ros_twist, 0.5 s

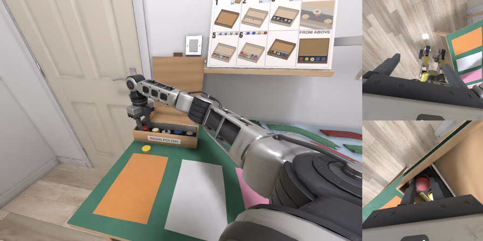R 588 -257 51, 0 0 -100, 21 -98 0, 35. L 329 234 379, 0 0 -100, 0 -100 0, 110. Base. Head -42 30. Camera 107 -61 370, 64 -58 -50, -67 -74 0

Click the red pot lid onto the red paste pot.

right_twist: {linear: {x: -0.001, y: 0.000, z: -0.007}, angular: {x: 0.00, y: 0.00, z: 0.00}}
right_gripper: {position: 0.025}
left_twist: {linear: {x: 0.000, y: 0.000, z: 0.000}, angular: {x: 0.00, y: 0.00, z: 0.00}}
left_gripper: {position: 0.110}
cmd_vel: {linear: {x: 0.000, y: 0.000}, angular: {z: 0.000}}
head: {pan: 0.00, tilt: 0.00}
